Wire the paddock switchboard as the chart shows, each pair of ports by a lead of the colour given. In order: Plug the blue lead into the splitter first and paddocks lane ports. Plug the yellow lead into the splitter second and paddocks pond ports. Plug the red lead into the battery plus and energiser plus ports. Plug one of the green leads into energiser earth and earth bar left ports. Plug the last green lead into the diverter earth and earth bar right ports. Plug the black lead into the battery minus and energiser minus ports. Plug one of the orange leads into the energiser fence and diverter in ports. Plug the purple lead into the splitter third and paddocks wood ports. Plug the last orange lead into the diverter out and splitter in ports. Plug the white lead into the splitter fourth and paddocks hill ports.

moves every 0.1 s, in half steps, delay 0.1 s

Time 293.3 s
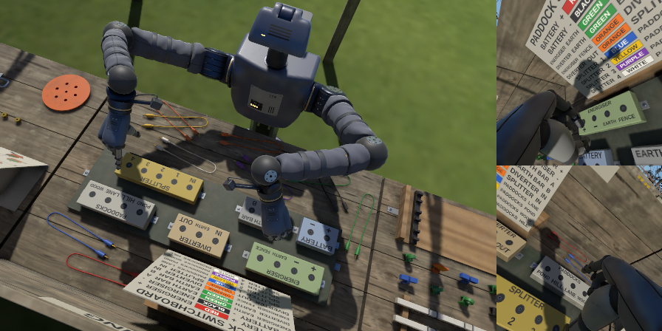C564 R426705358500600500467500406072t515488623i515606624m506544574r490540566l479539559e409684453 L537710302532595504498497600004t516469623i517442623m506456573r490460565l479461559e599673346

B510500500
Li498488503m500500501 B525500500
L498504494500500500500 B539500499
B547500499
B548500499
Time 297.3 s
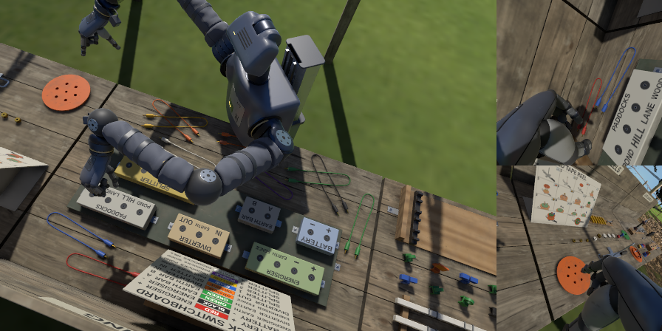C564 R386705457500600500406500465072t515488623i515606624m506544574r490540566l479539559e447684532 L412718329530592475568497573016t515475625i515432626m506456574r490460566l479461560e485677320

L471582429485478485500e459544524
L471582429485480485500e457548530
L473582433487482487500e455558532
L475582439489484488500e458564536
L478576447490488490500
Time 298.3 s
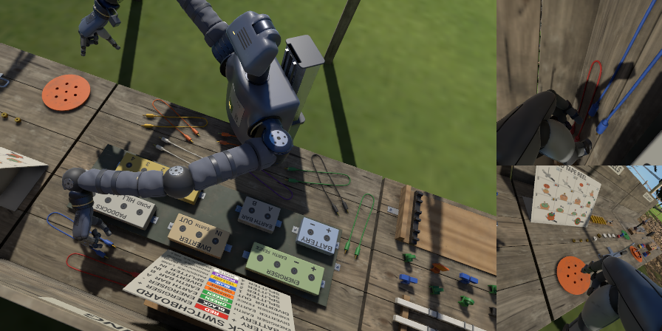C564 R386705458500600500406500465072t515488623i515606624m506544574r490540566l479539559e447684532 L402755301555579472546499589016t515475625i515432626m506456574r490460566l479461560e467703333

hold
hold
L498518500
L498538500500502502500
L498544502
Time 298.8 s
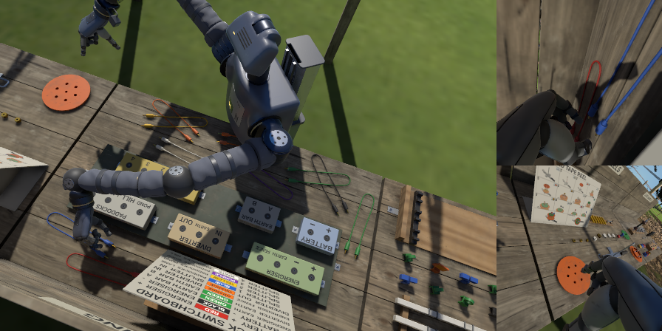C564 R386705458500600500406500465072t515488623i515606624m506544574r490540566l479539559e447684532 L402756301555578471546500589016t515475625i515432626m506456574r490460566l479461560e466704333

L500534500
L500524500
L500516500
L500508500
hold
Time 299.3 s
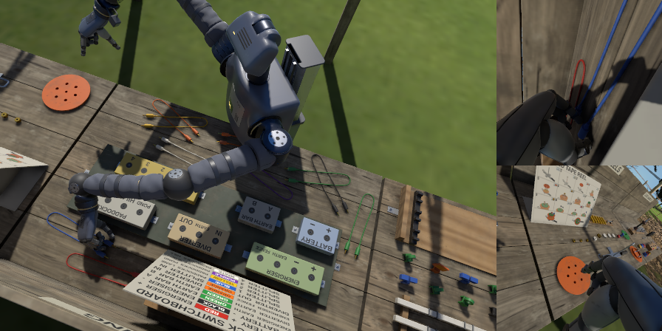C564 R386705458500600500406500465072t515488623i515606624m506544574r490540566l479539559e447684532 L401765301554579471547501588016t515475625i515432626m506456574r490460566l479461560e466709333

hold
Lt501493500i500506500
hold
Li501507500
Lt501494500i501507500
Li501507500
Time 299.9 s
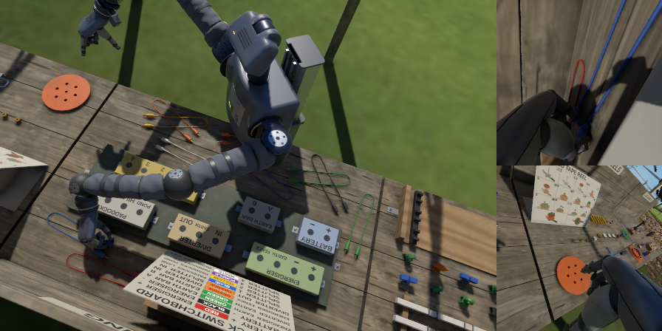C564 R386705458500600500406500465072t515488623i515606624m506544574r490540566l479539559e447684532 L402765301554579471547501588007t515468625i515437626m506456574r490460566l479461560e466709333

Lt500495500i501508500
Lt500498499i501505498
Lt501490496i502513495m500500499r500500499l500500499
Lt502482493i503520492m500500497r500500497l501500497
Lt503476491i504524490
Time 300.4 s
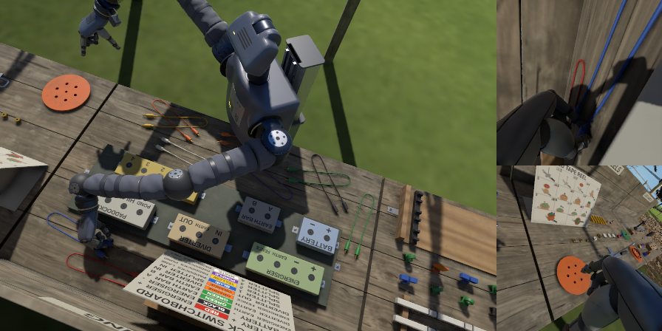C564 R386705458500600500406500465072t515488623i515606624m506544574r490540566l479539559e447684532 L401765301554579471547501588002t515466624i516441626m506456574r490460566l479461559e466709333

L502496502m500500497r500500497l501500497
L500486502m500500497r500500497l501500497
L498474502i500524489m500500497
L500456498t506482493i498521491m500500497r500500497l500500498
L502458498t507489497i496514495m500500497r500500497l500500498
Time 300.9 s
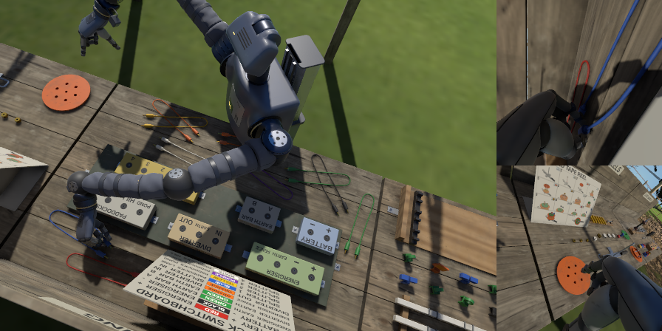C564 R386705457500600500406500465072t515488623i515606624m506544574r490540566l479539559e447685532 L401761302554579471547501588000t511463624i521442626m506456569r491460561l480461555e466707333

L502478500t508491498i497512496m500500497l500500498
Lt507490497i498512496m500500497r499499497l500499498
Li501511496m500500497
Lt501488496m500499498
hold
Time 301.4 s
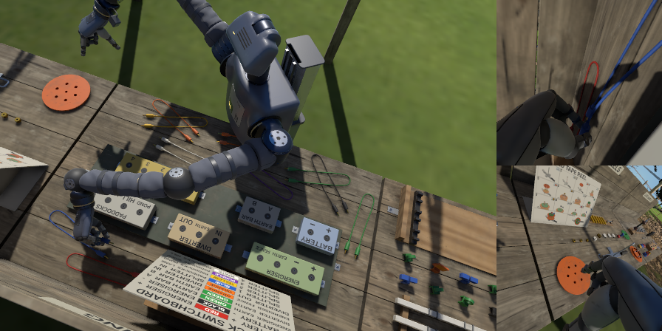C564 R386705458500600500406500465072t515488623i515606624m506544574r490540566l479539559e447684532 L401757302554579471547500588002t518466625i516441626m506456564r490459557l479460552e467704332

Rt500504501i500496501 L498498502t499489496m500499499r500498499l500499499
R498494494498500500500t500512501i500489501 L477492513
R495492488496500498500i500489501 L457484524
R491498478494502498500t500513500i500487500 L455472534504500508500t500488496i502512496l500499500
R489504470490504498500t500512500i500487500 L461462534505498516500
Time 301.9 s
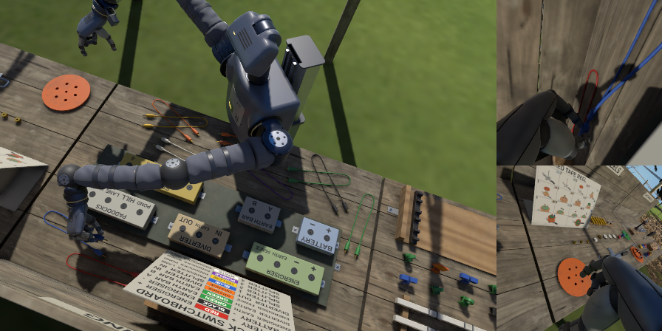C564 R385704456501600498406500465055t515499624i516594625m506544574r490540566l479539559e446684531 L396754305554579471547500588003t517465624i516441626m506455563r490458556l478459551e463707341

R490502464488504495500t500514500i500487500 L463454528507498520500t500489497
R486508451486502495500t500514500i500487500 L465448533511498522500i502511496
R478518441484504495500t500512500i500488500 L464434541513498529500
R475526433482504493500t500510500i500489500 L466424545513496533500t500489497
R475528427482504493500t500508500i500496500 L472418541515496535500t500488496
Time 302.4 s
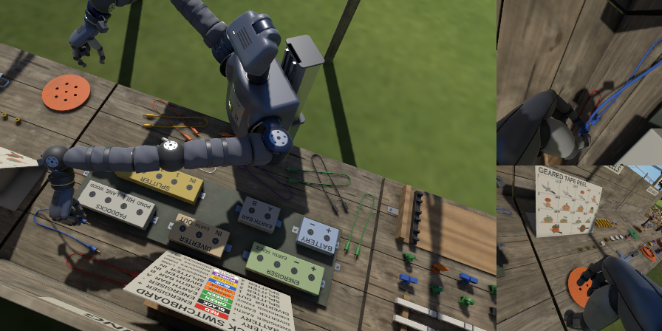C564 R381707443505599485405500469025t515519624i516574625m506544574r490540566l479539559e441683525 L385740316535592480545502589003t517466624i516441626m506455563r490457556l478458551e459703353

R477530425482506495500t500502500i500496500e474498463 L480418541515498535500
R475532425480506495500t500503500i499498500e474500461 L484418541515498535500
R475532427480504495500t500506499i500492499r500501499 L488418542515498535500t500489497
R475534427482504495500t499500500i499500500r500501500 L490418542517498533500
R475534427482506497500t499500500i500501500 L492418540517496533500
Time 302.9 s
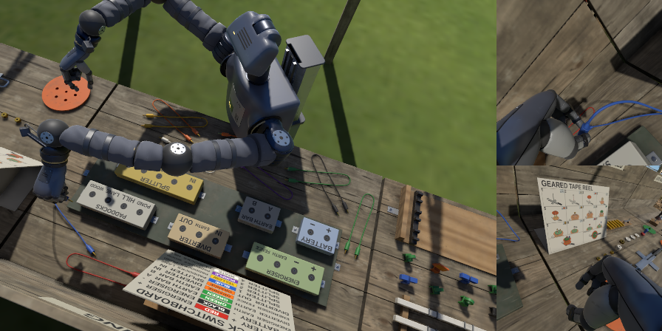C564 R374715422510595469404501472013t515526624i515566625m506543574r490540566l479539559e433683515 L379718327504600494542504591003t516465624i516441626m506455563r490457556l478458551e466688344

R475536425480506497500t500498500 L494418540517496533500
R475536427480504495500 L498418540515498535500
R475538427482504495500e476516451 L500418540515498535500
R475538427482506497500e478516449 L500420540515498533500
R475538427482506497500e478522449 L502420540517498533500
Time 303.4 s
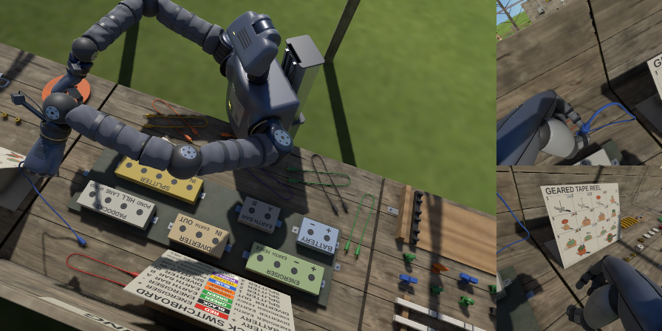C564 R367725401512587453403501477016t515525624i515569625m506544574r490540566l479539559e425688502 L376696339473596508538503593003t516465624i516441626m506455563r490457556l478458551e472678337

R477540431482504497500e478528449 L504422540517498535500
R477540431482504497500e482530449 L506424540515498533500
R479538435482506497500e486530453 L508430538515498531500
R480534443482506497500e488530457 L509436534513498531500
R484530455486504497500e490526462 L509452526511498524500
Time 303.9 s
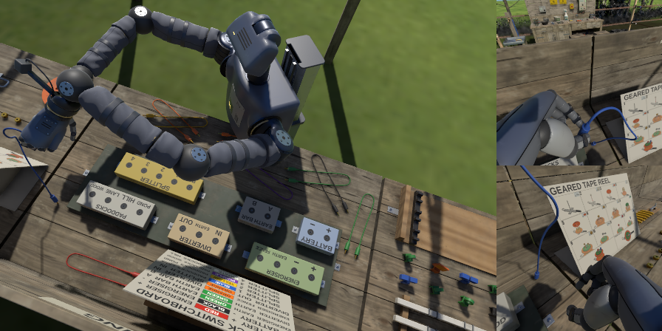C564 R361735382512578439402500481016t515525624i515569625m506544574r490540566l479539559e420695487 L377675350445581519535501594003t516465624i516441626m506455563r490457556l478458551e478672334

R489526466492502500500 L507466520507498514500
R493516482496502500500 L503482512504498506500
R496508494 L500494506502500502500
L500498502
hold
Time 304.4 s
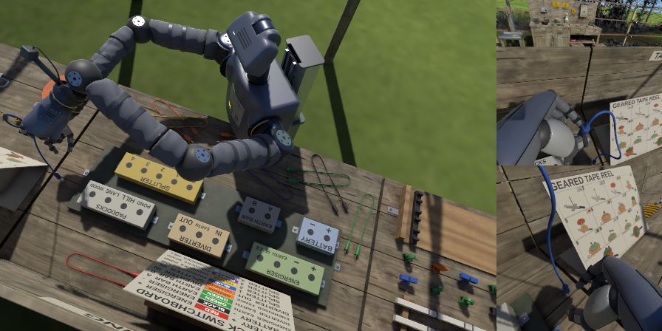C564 R359740375512574434402500483016t515525624i515569625m506544574r490540566l479539559e418700481 L377668354437574522534500594003t516465624i516441626m506455563r490457556l478458551e480670333

Lt500489496
hold
hold
hold
hold
